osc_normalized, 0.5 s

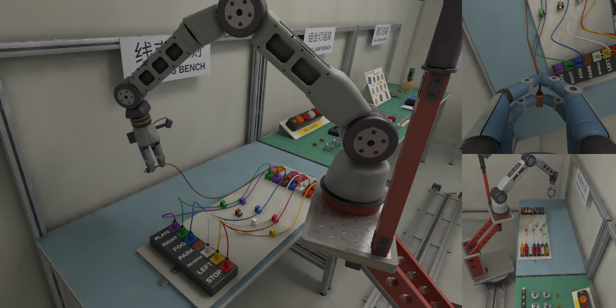R 778 74 1053, -12 -16 -98, -80 61 0, 0, tips 19 -4 147, 18 5 147, -18 12 145, -18 -11 145. Base. Camera 236 792 1527, 33 -84 -44, -93 -38 3

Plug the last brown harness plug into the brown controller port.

[-0.592, 0.298, 0.453, -0.228, 0.138, 0.227, 1.00, 0.000, 0.000, 0.000, 0.000, 0.000, 0.000, 0.000, 0.000, 0.000, 0.000, 0.000, 0.000, 0.000, 0.000, 0.000]
